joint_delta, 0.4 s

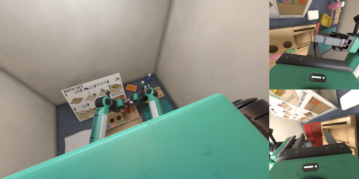R joints -3 -9 12 95 47 -89 0, 469 -105 135, 20 80 -57, -13 -55 -82, 72. L joints 2 -7 -24 95 27 -85 13, 443 -79 151, 0 -59 -80, -19 -79 58, 5. Torso joints 930. Base. Head -21 57. Camera 117 -26 889, 51 -20 -84, -36 -93 0

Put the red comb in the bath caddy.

R488527512553506463523500 L500500500500500500500495 B500500500
